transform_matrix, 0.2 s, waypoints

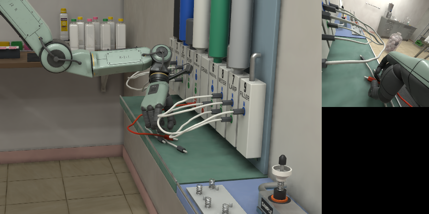R 638 -199 27, 22 -20 -95, -67 -74 0, 13, tips 22 34 129, 23 79 131, 8 53 89, -13 49 80. Camera 159 -1747 552, 27 93 -26, 96 -28 2
matrix: 0.709 -0.669 0.224 0.638 -0.640 -0.743 -0.196 -0.199 0.297 -0.004 -0.955 0.027; gripper: 0.013; thumb: 0.022 0.034 0.129; index: 0.023 0.079 0.131; middle: 0.008 0.053 0.089; ring: -0.013 0.049 0.080

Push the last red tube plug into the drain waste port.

matrix: 0.714 -0.663 0.226 0.644 -0.634 -0.749 -0.194 -0.205 0.297 -0.005 -0.955 0.014; middle: 0.007 0.053 0.090
